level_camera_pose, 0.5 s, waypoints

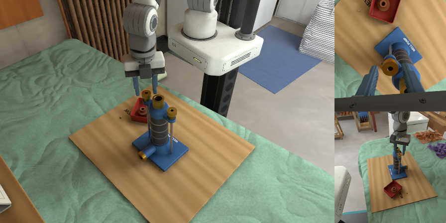R -65 493 581, 0 100 0, 99 0 17, 42. Camera 1538, 0 71 70, 100 0 0
R484623395500600500599500517042

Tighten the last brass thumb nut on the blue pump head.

R491608388500600501573500569042
